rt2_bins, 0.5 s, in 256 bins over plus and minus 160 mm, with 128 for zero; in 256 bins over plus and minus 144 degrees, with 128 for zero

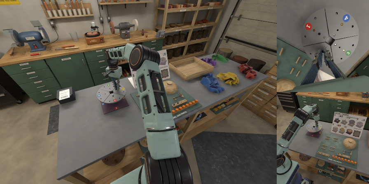R 671 -34 140, 0 0 -100, 67 74 0, 8. Base. Camera -6 99 716, 66 -31 -68, -43 -90 0

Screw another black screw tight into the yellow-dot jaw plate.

0 128 128 125 128 128 111 255 128 128 128
